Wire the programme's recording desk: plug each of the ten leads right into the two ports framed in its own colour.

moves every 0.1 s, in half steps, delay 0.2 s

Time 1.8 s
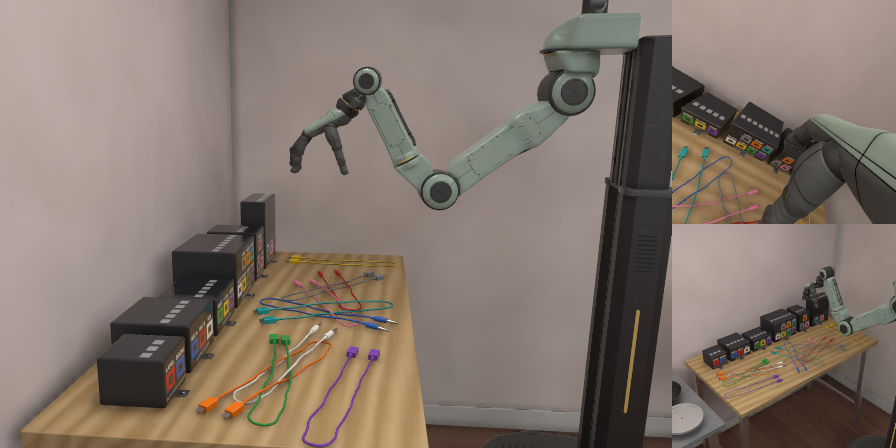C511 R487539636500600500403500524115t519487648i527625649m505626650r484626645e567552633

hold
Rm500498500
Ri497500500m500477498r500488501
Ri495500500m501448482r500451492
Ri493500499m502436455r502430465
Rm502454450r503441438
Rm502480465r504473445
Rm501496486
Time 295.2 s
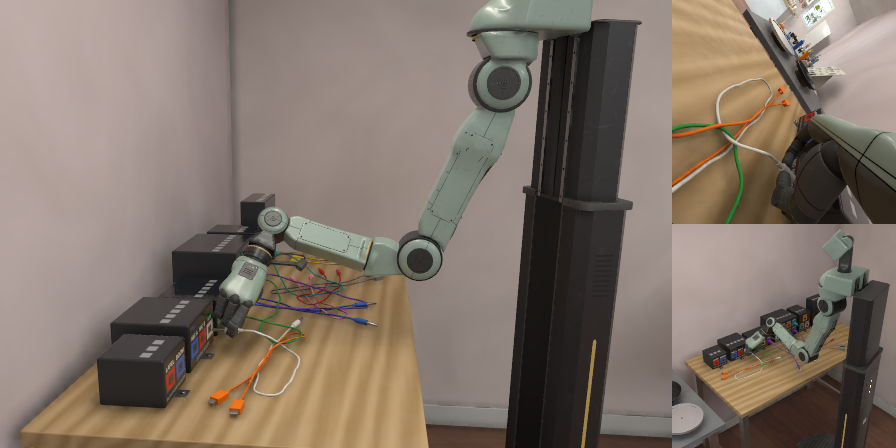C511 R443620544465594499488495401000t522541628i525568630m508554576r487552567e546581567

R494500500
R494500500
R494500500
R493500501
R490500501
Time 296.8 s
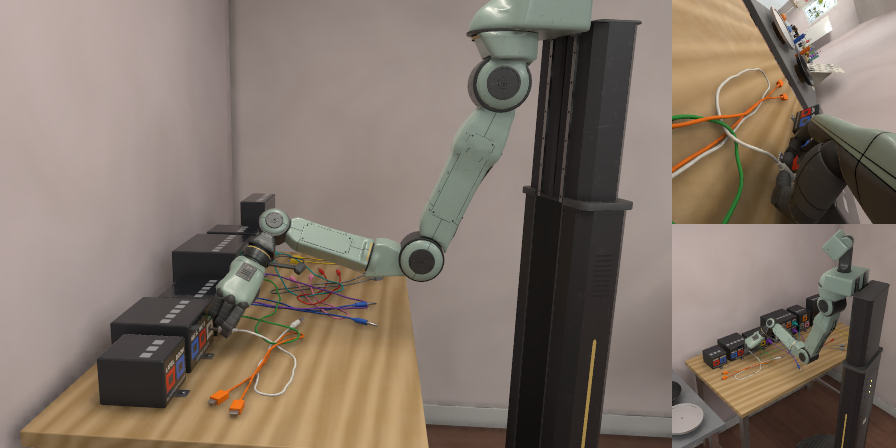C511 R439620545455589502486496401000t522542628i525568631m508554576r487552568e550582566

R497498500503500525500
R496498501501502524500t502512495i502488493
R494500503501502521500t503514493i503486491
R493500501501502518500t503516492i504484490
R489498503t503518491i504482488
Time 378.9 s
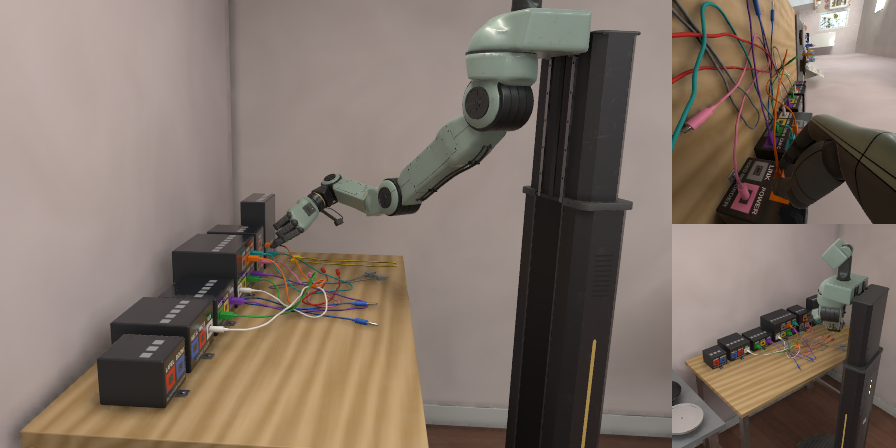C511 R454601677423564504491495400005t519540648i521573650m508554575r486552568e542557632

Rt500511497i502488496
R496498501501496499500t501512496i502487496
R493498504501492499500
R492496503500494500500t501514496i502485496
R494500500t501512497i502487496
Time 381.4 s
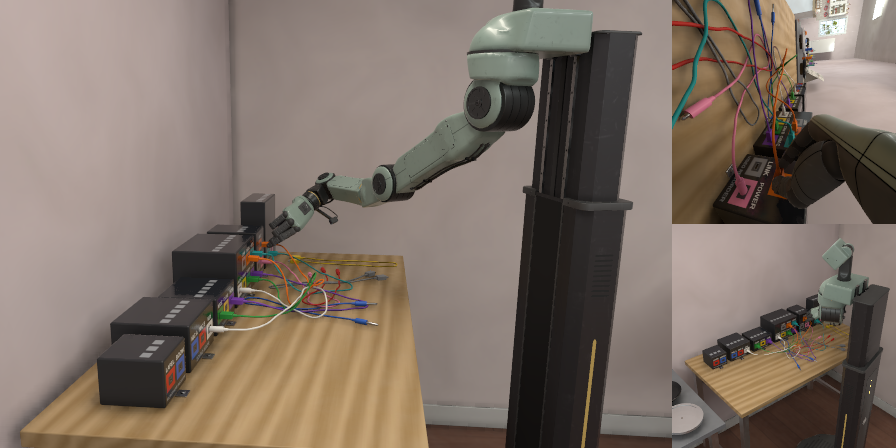C511 R451601678424564501495495400004t519541648i522573650m508554576r486552568e537549637

R482502499500504500500t506541480i508458477
R482500499500506500500i508457477
R480502500t506542479m500500499
hold
R479504501501500504500
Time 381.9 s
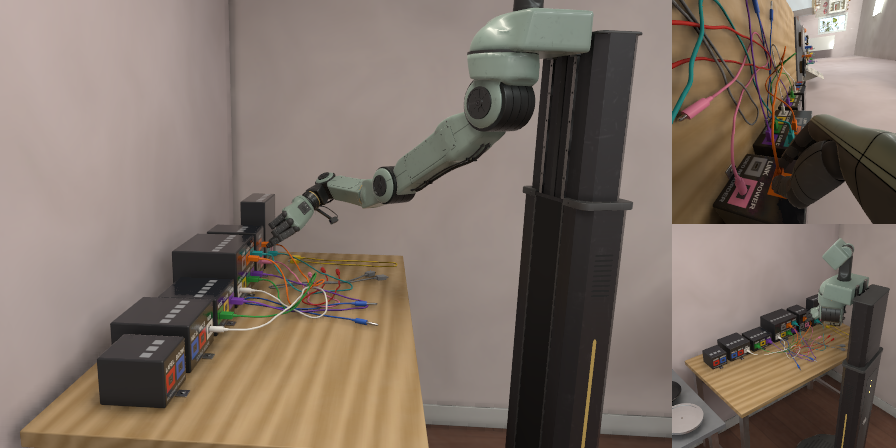C511 R451600677424565502493495400003t520541648i522573650m508554576r486552568e538551636

R477504500
R477502500501502501500
hold
R483502500500502500500
hold
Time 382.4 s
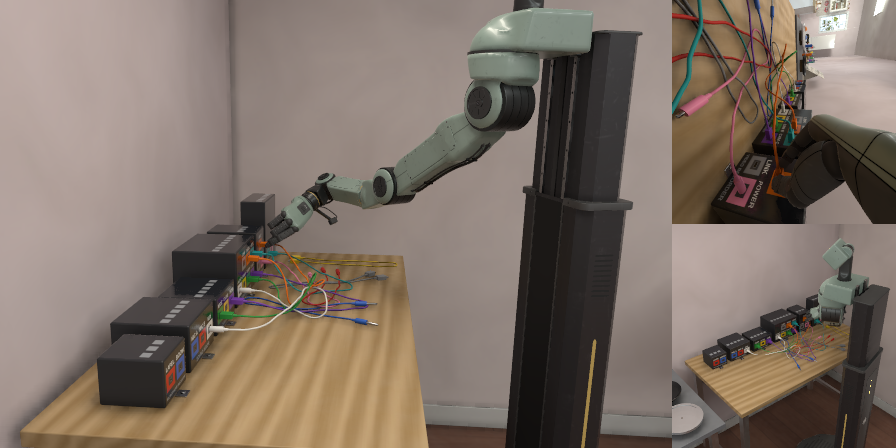C511 R449601677423564502493495400003t520542648i522573650m509554575r486552568e538551635

hold
Rt505541480
R482502501t505540481i508458478
R482502501501502501500
R483502500
R487502501t505539481i508459479
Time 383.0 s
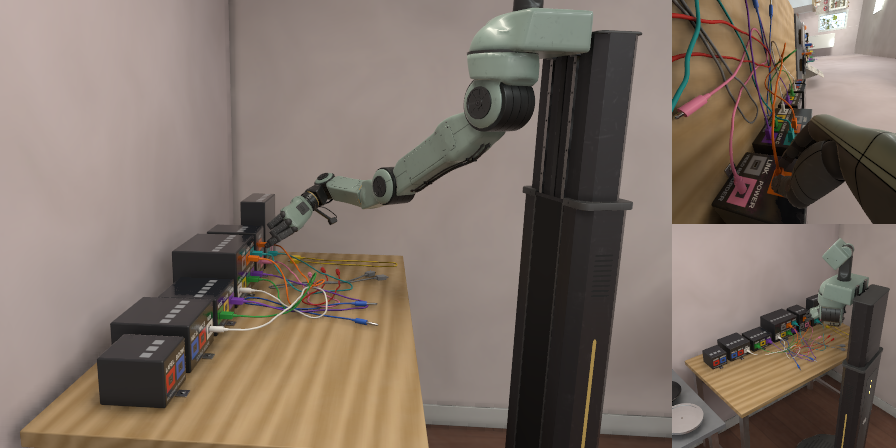C511 R449601677424565503492495400003t520542648i522573650m509554575r486552568e538551635

R492502500
R497500500
R500500500500502500500
R501500499
R503500500
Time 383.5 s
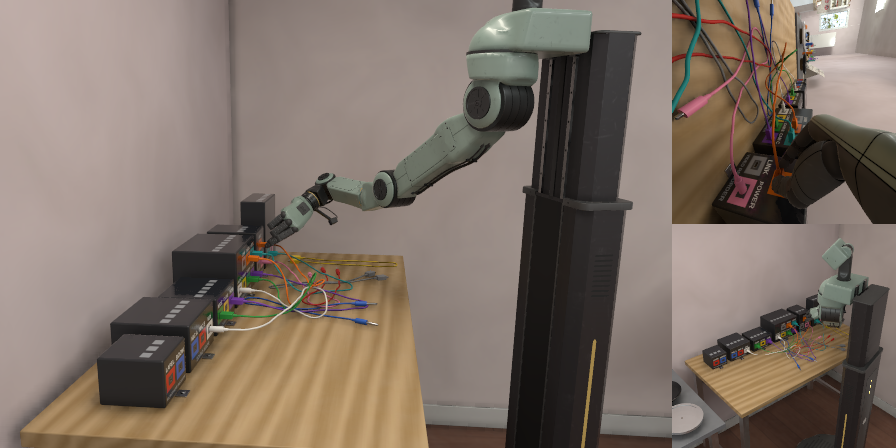C511 R450601677423564503492496400003t519541648i521573650m509554575r486552568e538552635

Rt505537483i507462481r500500499
R503500500t505530488i506468486m500500499
Rt504523492i504475491m500501498r500501498
Rt503520493i503478492m500501499
Rt503517495i503482494r499500500
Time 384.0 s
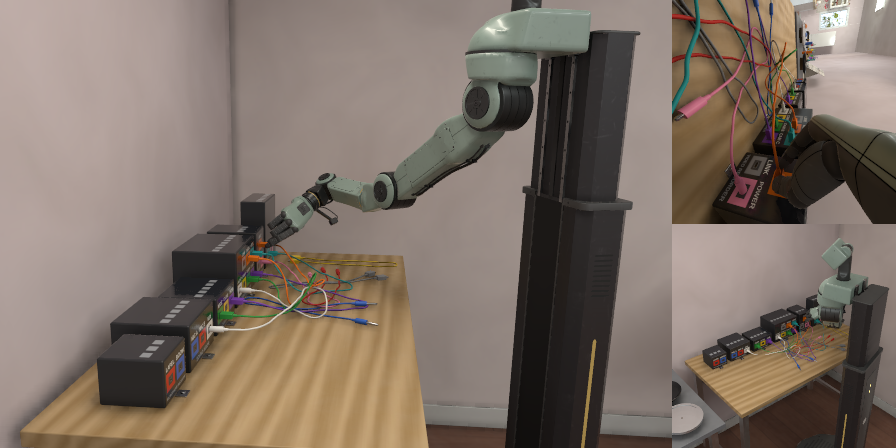C511 R450601677423564504491495400004t519541648i522573650m509554575r486552567e539553634

Rt501506498i501493498m500499501r500499501
Rt501500500i501500500
hold
Rt501500500i500500499
R501500499t500499499i500500499
Rt500497499i500502499
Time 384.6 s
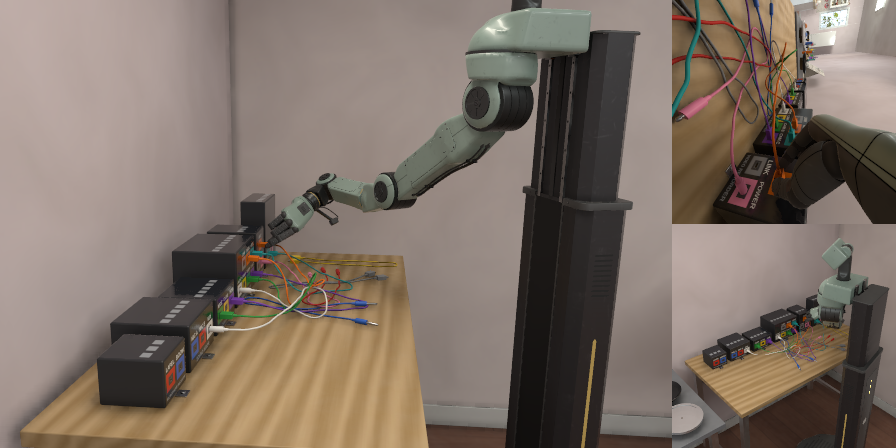C511 R450601677423564504491495400007t519539648i521576651m509554575r486552567e539554634

Rt500492500i499505500m500499504r500499503
R500498500t501493501i499506500m500498508r500498506
Rt501496501i499503500m500498509r500499508
R503496500m499499508r500499507
R514482500i500499500m499500503r500499506
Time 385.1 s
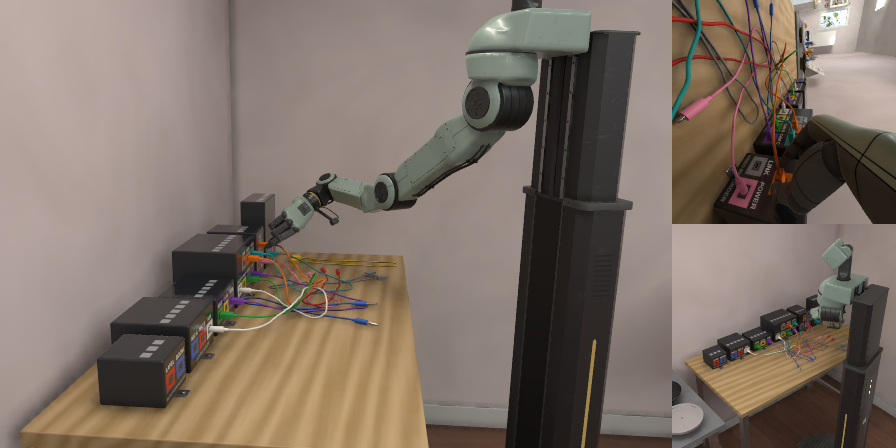C511 R451601677424564504491495400016t519532648i520581650m509552580r486550571e539554634

R528468497500502500500m500500503r500499504
R540466494499506499500m500500503r500499503
R547470490497510497500
R549472490499512496500m500501502
R554476489497518494500m500501502
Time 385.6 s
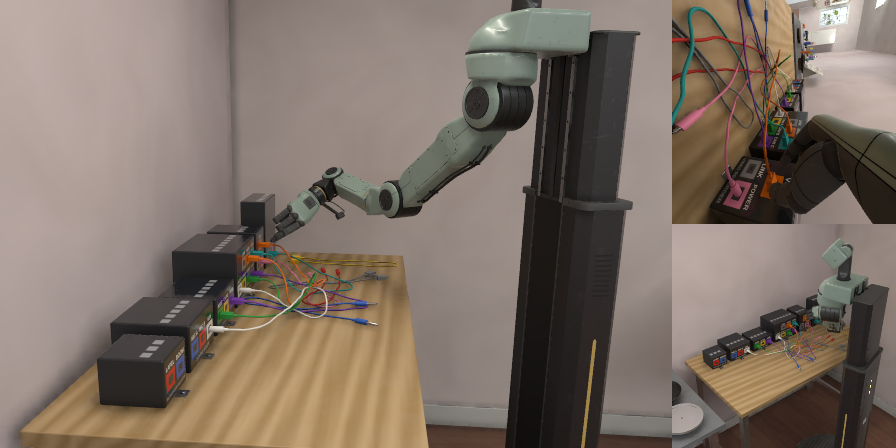C511 R456595677424565506489495401016t519532649i520581650m508551587r487549579e543560631

R559482486496524493500
R562484483494528492500
R564486481493530490500
R562490474490534487500
R561494467487538482500
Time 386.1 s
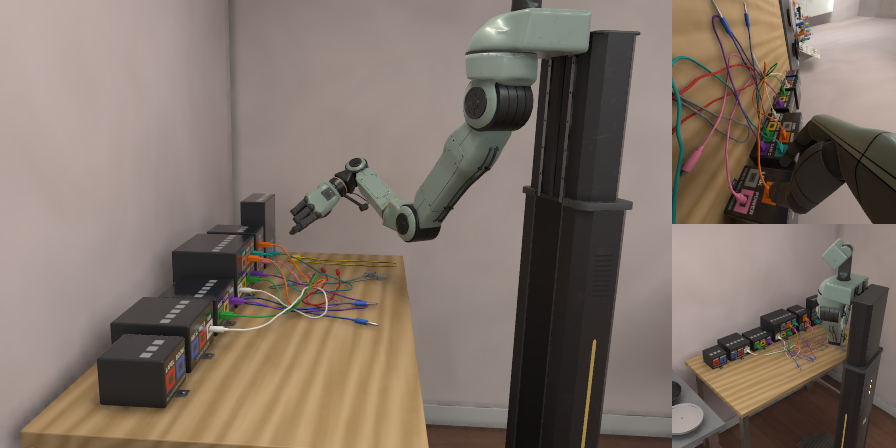C511 R472589674431570518469494405016t519532649i520581650m508552590r487548580e555574621

R558496459483544480500
R552502448477550477500
R545508441473554476500
R535510436467554479500
R530514433463552480500
